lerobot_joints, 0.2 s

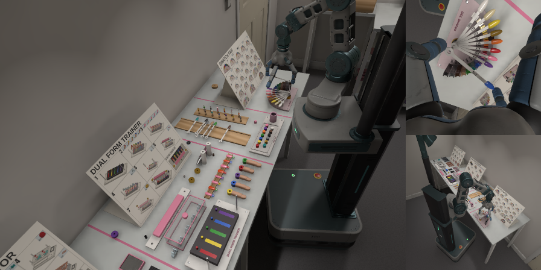R joints 122 -85 6 129 0 45 -2, 207 -313 910, 0 0 -100, 82 -57 0, 132, tips 0 -75 157, 122 0 140, 0 76 158, -122 0 140. Torso joints 582. Base. Camera 405 1003 1721, 15 -72 -68, -99 -11 -10
{"j1.pos": 121.6, "j2.pos": -85.1, "j3.pos": 6.3, "j4.pos": 129.1, "j5.pos": -0.3, "j6.pos": 44.7, "j7.pos": -1.5, "grip.pos": 82, "thumb_x.pos": 0.0, "thumb_y.pos": -75.0, "thumb_z.pos": 157.2, "index_x.pos": 121.7, "index_y.pos": 0.0, "index_z.pos": 140.3, "middle_x.pos": 0.0, "middle_y.pos": 75.6, "middle_z.pos": 157.5, "ring_x.pos": -121.6, "ring_y.pos": 0.0, "ring_z.pos": 140.4, "t1.pos": 582.4, "forward.pos": 0.0, "left.pos": 0.0, "turn_left.pos": 0.0}

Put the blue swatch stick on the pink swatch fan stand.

{"j1.pos": 122.2, "j2.pos": -84.1, "j3.pos": 6.6, "j4.pos": 128.8, "j5.pos": -0.2, "j6.pos": 44.6, "j7.pos": -4.6, "grip.pos": 80, "thumb_x.pos": 0.0, "thumb_y.pos": -74.2, "thumb_z.pos": 157.4, "index_x.pos": 121.2, "index_y.pos": 0.0, "index_z.pos": 140.8, "middle_x.pos": 0.0, "middle_y.pos": 72.5, "middle_z.pos": 157.1, "ring_x.pos": -121.8, "ring_y.pos": 0.0, "ring_z.pos": 140.2, "t1.pos": 582.4, "forward.pos": 0.0, "left.pos": 0.0, "turn_left.pos": 0.0}
